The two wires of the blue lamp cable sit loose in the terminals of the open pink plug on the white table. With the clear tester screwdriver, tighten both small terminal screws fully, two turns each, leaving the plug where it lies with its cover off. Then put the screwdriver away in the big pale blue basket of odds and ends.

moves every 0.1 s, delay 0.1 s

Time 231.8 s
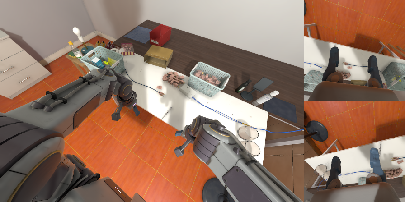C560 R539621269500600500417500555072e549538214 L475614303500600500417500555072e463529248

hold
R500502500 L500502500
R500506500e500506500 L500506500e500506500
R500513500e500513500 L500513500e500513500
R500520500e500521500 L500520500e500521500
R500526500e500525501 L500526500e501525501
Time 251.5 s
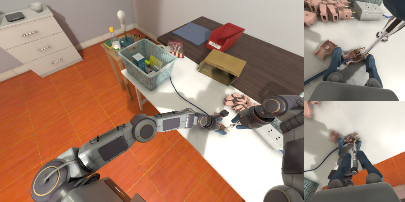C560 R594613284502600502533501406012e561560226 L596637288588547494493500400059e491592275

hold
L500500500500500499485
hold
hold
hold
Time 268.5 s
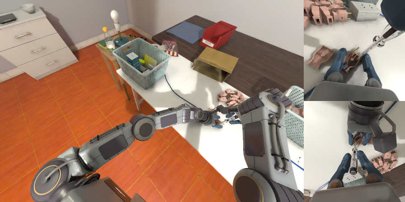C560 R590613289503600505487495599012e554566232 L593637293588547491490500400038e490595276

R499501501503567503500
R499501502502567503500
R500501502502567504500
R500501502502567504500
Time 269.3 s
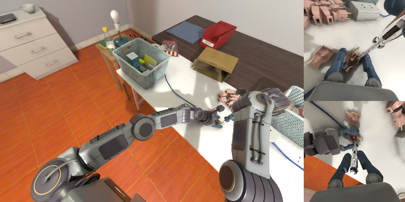C560 R590613289503600505600497509012e553575235 L593637293588547492490500400038e490595276

R501501501501528501500
hold
hold
R500501500
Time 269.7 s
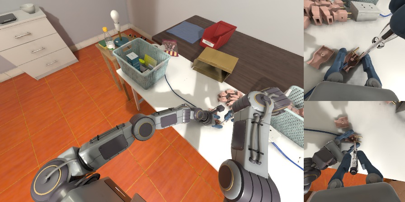C560 R590613290503600505595499468012e553575236 L593637293588547492490500400038e490595276

hold
hold
R500500500500494499500
R500499500500489499500
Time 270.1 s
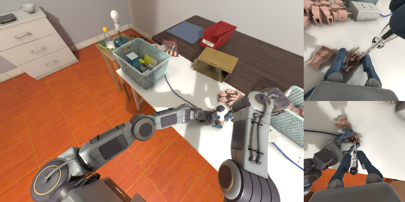C560 R590613290503600505594499467012e553575236 L593637293588547491490500400038e490595276

R500498500500488499500
R500496500499489499500
R500497500499483499500
R500498500499472498500
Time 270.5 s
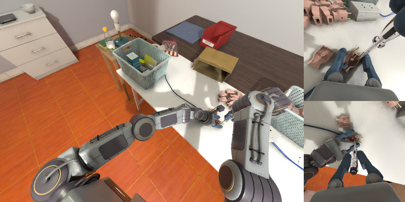C560 R590613290503600506598498478012e553575235 L593637293588547492490500400038e490595276

R500499499499457498500
R500499499498444497500
R500500499498436497500e501487496
R500500499498434497500
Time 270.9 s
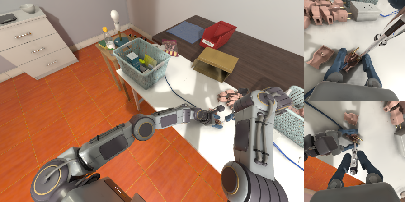C560 R590612289503600505597495523012e553572235 L593637293588547492490500400038e490595276

R500500499498433497500
R500500499498433496500
R500500499498433496500
R500500499498433496500
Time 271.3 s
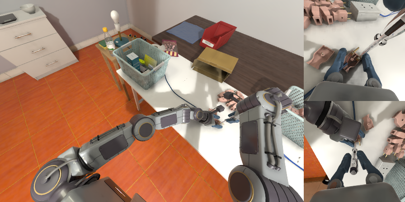C560 R590613289503600505551494586012e554566232 L593638293588547491490500400038e490595276

R500500500498433497500
R500500500498433497500
R501499500498433497500
R501499499498433497500
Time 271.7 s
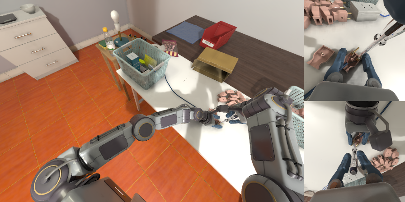C560 R590613289503600505474496596012e555560229 L593638293588547491490500400038e490595276

R501500499498433497500
R501500500498433496500
R501500500498433496500
R500500501498433496500
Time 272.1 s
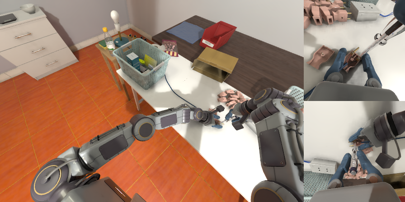C560 R591613289503600505412500548012e556557227 L593638293588547491490500400038e490595276

R500500500498433497500
R500500501498433497500
R500500500498433497500
R500500501498433497500
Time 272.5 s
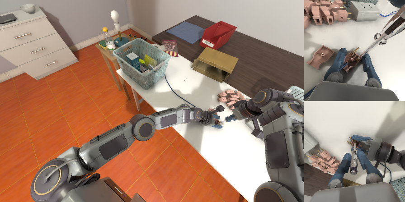C560 R591613289503600506405505469012e557558227 L593638293588547491490500400038e490595276

R500500501498433496500
R500500501498433496500
R499500500498433496500
R499501500497433497500
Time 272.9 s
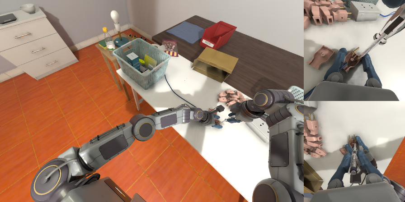C560 R591612290504600506457507410012e559561227 L593638293588547491490500400038e490595276

R499501500497433497500
R500501500498433497500
R499500500498433497500
R499500500498434496500
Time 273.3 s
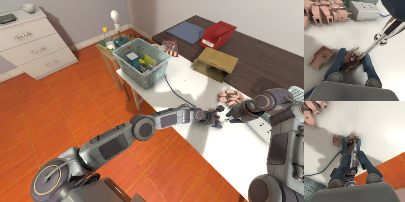C560 R590613290503600505535504406012e563568228 L593638293588547491490500400038e490595276

R499500500498434496500
R499501500498437497500
R500501500499455498500
R500502500499476499500
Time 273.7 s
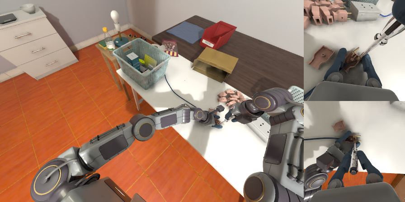C560 R590612290504600505591499459012e565573229 L593638293588547492490500400038e490595276

hold
hold
hold
hold
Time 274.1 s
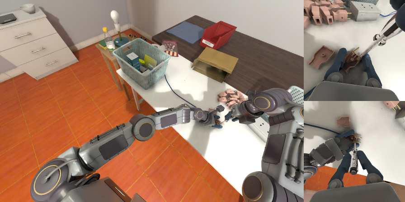C560 R590613290503600505598498479012e565574229 L593638293588547492490500400038e490595276

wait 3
R499500501
R498500502
R498500503
hold
R499500501
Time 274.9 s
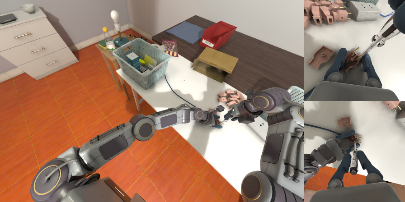C560 R590613290503600505598498479012e564574229 L593638293588547492490500400038e490595275

hold
hold
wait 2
R500501500500501500500
R500501500500502500500
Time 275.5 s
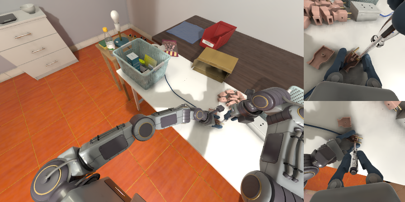C560 R590613290503600505598498479012e564574229 L593638293588547491490500400038e490595276

R500501499500498500500
R500501499500495500500
R501501499500499500500
R501500500500505500500
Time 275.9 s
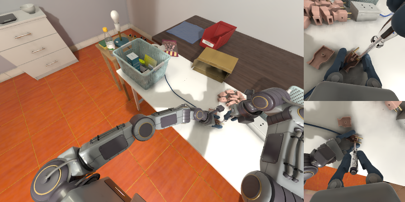C560 R590613290503600505598498481012e564574229 L593638293588547491490500400038e490595276

R500500500500502500500
R499500500500496500500
R499500500500498500500
R499501500500504500500
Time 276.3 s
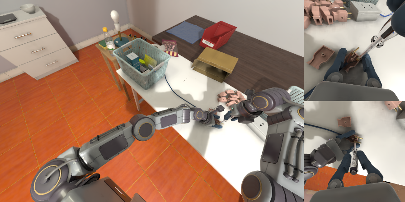C560 R590613290503600505598498481012e564574229 L593638293588547491490500400038e490595276

R500501500500504500500
R500502500500500500500
hold
hold
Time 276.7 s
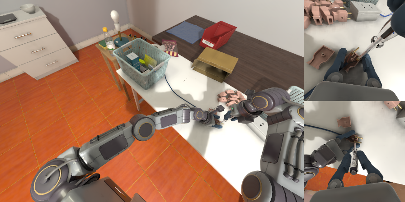C560 R590613290503600505598498478012e564574229 L593638293588547491490500400038e490595276

hold
R500501500500502500500
R500501500500503500500
R500501500500499500500
R500501500500494500500
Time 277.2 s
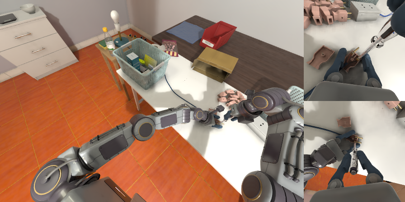C560 R590613290503600505597498477012e564574229 L593638293588547491490500400038e490595276

R500500500500498500500
R501500500500504500500
R501501500500503500500
R500501500500496500500
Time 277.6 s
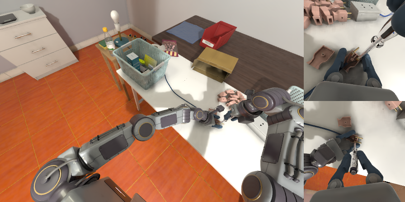C560 R590613290503600505598498479012e564574229 L593638293588547491490500400038e490595276

R500501500500496500500e501504500
R500502500500499500500e501505500
R500502500500502500500
hold
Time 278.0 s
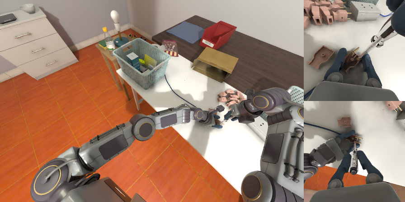C560 R590613290503600505598498481012e564574229 L593637293588547491490500400038e490595276

hold
hold
R500500500
R500499500
hold
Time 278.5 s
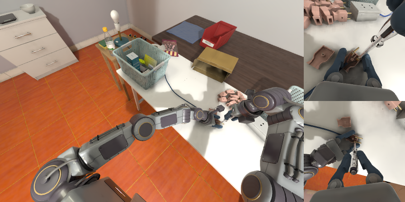C560 R590613290503600505598498479012e564574229 L593637293588547491490500400038e490595276

hold
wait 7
R500501501500502500500
R500501501500503500500
R499501501500499500500
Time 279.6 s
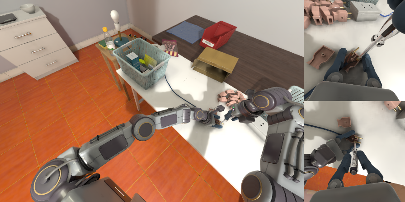C560 R590613290503600505598498479012e564574229 L593637293588547491490500400038e490595276

R499501500500495500500
R499501500500498500500
R500501500500504500500
R500501500500502500500
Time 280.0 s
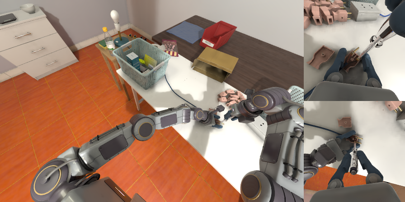C560 R590613291503600505598498481012e564574229 L593637293588547491490500400038e490595276

R499501500500497500500
R499501500500496500500
R500502500500500500500
hold
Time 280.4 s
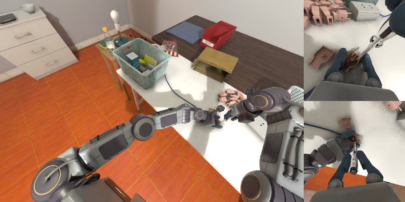C560 R590613291503600505598498481012e564574229 L593637293588547491490500400038e490595276

hold
hold
R500501500500503500500
R500501500500504500500
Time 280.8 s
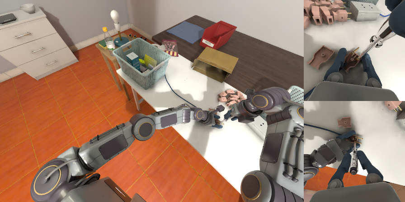C560 R590613291503600505598498479012e564574229 L593637293588547491490500400038e490595276

R500501500500499500500
R500501500500494500500
R500501500500498500500
R501501500501505500500
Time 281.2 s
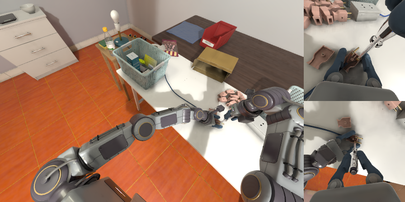C560 R590613291503600505598498480012e564574229 L593637293588547491490500400038e490595276

R501501500500503500500
R501501499500496500500
R500501500500495500500
R500502500500499500500
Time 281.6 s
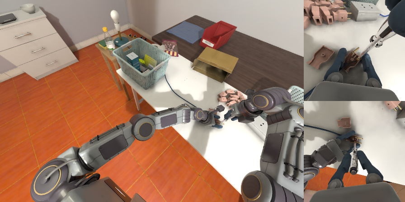C560 R590613291503600505598498479012e564574229 L593637293588547491490500400038e490595276

R500502500500502500500
hold
hold
hold
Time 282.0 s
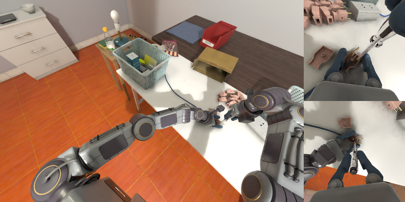C560 R590613291503600505598498479012e564574229 L593637293588547491490500400038e490595276

R500500500
R500499500
R500499499
hold
hold
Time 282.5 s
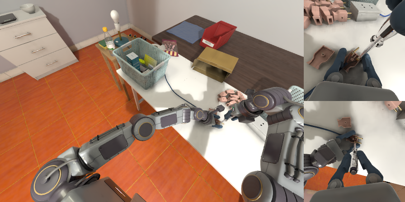C560 R590613290503600505598498479012e564574229 L593637293588547491490500400038e490595276

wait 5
R500500500
hold
hold
R500501500500502500500
R500501500500503500500
R500501500500499500500
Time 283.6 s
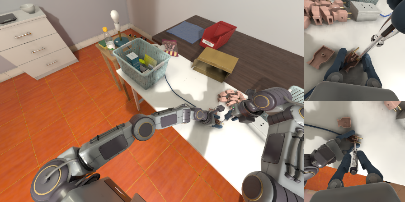C560 R590613290503600505598498478012e564574229 L593637293588547491490500400038e490595276

R500501500500495499500
R500501500500498500500
R501500500500505500500e501503500
R500500500500502500500
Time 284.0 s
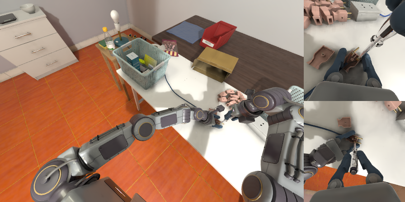C560 R590613290503600505598498480012e564574229 L593637293588547491490500400038e490595276

R499500500500496500500
R499501500500497500500
R499501500500503500500
R500501500
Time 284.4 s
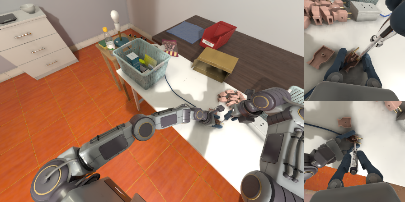C560 R590613290503600506598498480012e565575229 L593637293588547491490500400038e490595276

R500502500500501500500
R500502500500498500500
hold
hold
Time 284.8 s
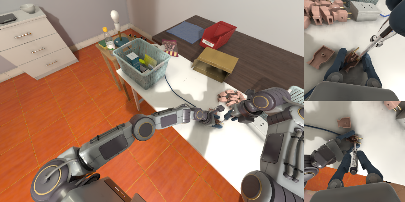C560 R590613290503600506598498479012e564574229 L593637293588547491490500400038e490595276

hold
R500500500
R500499500
R500498500
hold
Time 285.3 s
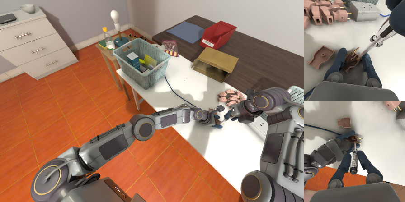C560 R590613290503600506598498479012e564574229 L593637293588547491490500400038e490595276

hold
hold
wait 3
R499501499499481499500
R498501499499465498500
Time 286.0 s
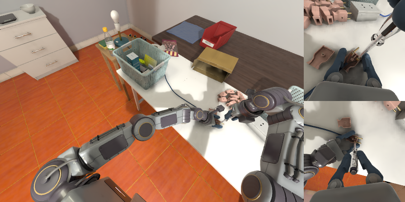C560 R590613290503600506598498479012e564574229 L593637293588547491490500400038e490595276

R498501499499466498500
hold
hold
hold
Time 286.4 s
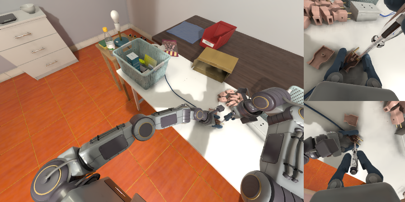C560 R590613290504600506599496512012e565575229 L593637293588547491490500400038e490595276

hold
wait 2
R500500500500502500500
R500501500
R500501500500500500500
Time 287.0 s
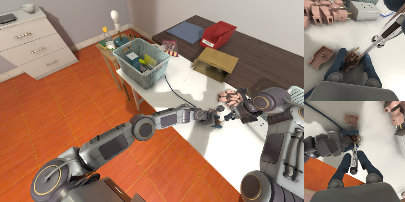C560 R590613290504600506599496512012e565575229 L593637293588547491490500400038e490595276

R500501500500498500500
R500501500500500500500
R501500500500504501500
R500500500500502500500
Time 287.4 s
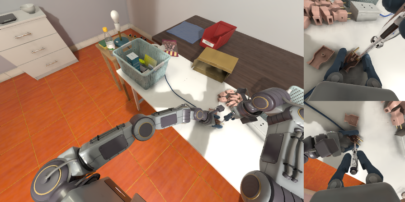C560 R590613290504600506599496512012e565575229 L593637293588547491490500400038e490595276

R500500500500498500500
R499500500500498500500
R499500500500501500500
R499501500500501500500
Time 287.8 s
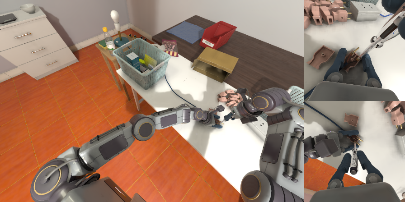C560 R590613290503600506599496512012e565575229 L593637293588547491490500400038e490595276

R500501500500499500500
hold
R500501500500498500500
hold
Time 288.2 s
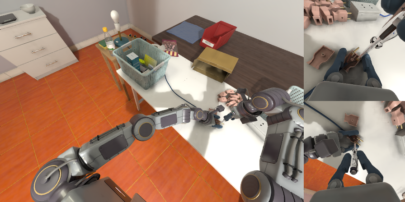C560 R590613290503600506599496513012e565575229 L593637293588547492490500400038e490595276

hold
hold
R500500500500512501500e500503501
R501500500501526502500
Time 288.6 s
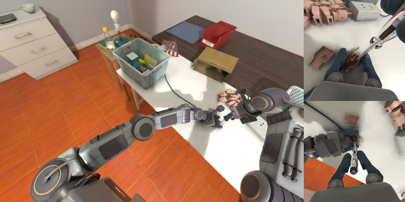C560 R590613290503600506599496513012e565575229 L593637293588547492490500400038e490595276

R502501501501543503500
R502501501502555503500
R502501501502562503500e498493499
R502501500502565503500
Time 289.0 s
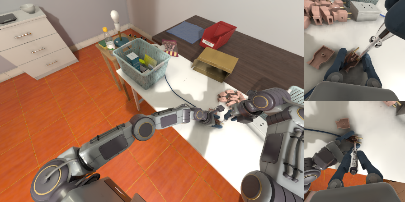C560 R590613291503600506593499462012e564574229 L593637293588547491490500400038e490595276

R502501500502566503500
R502501499502566503500
R502501498502566504500
R502501498502566504500
